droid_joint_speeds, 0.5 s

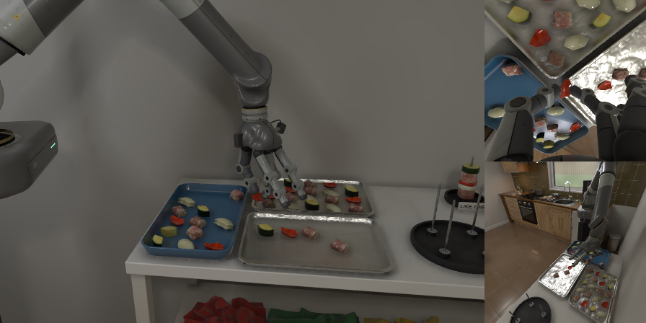R joints -23 42 -17 98 -3 46 49, 635 75 76, 5 -9 -99, 54 -84 10, 15, tips 0 -20 175, 30 111 168, 0 18 178, -30 114 166. Torso joints 850. Base. Camera 455 -828 491, 14 93 -35, 99 -15 -1

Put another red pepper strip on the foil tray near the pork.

[0.66, 0.16, 0.57, -0.39, -0.36, 0.06, -1.78, 1.00, 0.000, 0.000, 0.000, 0.000, 0.000, 0.000, 0.000, 0.000, 0.000, 0.000, 0.000, 0.000, 0.000, 0.000, 0.000, 0.000]
